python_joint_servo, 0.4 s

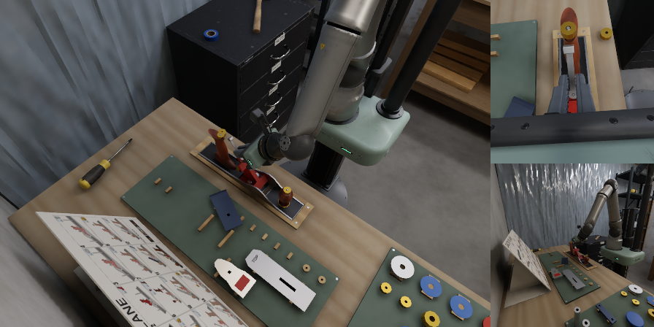R joints -10 20 -2 128 -56 56 142, 424 -96 930, 1 -70 -71, -100 0 -1, 9. Torso joints 481. Base. Camera 846 237 1639, -46 -34 -82, -62 78 3
arm.servo_j([-0.183, 0.351, -0.029, 2.237, -0.975, 0.980, 2.476])
arm.gripper.move(0.009)
torso.move(0.481)
base.move(0.000, 0.000, 0.000)

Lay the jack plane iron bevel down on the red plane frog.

arm.servo_j([-0.200, 0.328, -0.015, 2.226, -0.943, 1.015, 2.457])
arm.gripper.move(0.018)
